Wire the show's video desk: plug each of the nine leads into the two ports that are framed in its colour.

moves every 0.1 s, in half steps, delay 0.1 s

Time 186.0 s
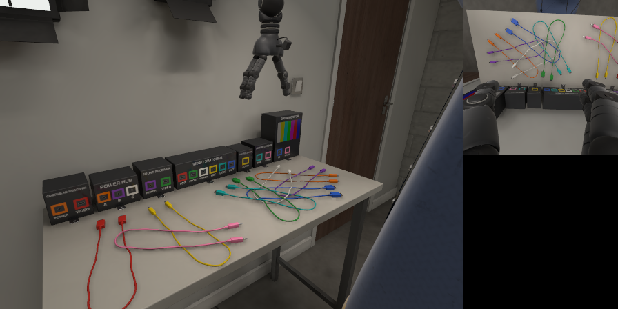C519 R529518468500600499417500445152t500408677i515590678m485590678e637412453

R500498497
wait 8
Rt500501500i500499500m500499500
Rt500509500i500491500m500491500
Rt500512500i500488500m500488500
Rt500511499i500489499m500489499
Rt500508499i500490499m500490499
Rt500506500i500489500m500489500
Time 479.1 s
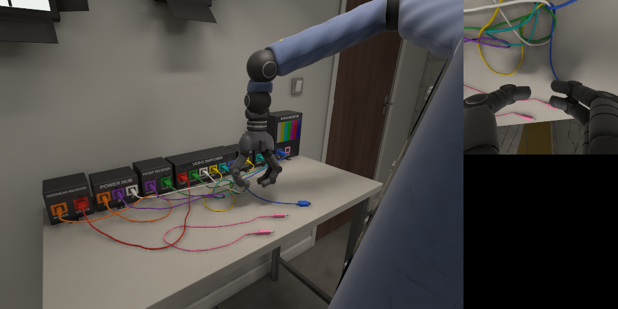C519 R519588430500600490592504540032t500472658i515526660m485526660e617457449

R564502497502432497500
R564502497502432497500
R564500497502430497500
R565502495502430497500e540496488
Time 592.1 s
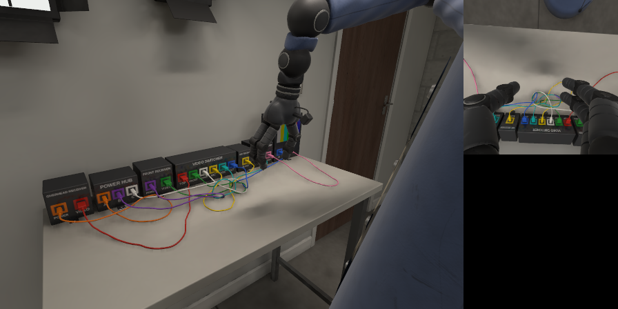C519 R529560421489598514418500443079t500448677i515550678m485550678e636443439

done
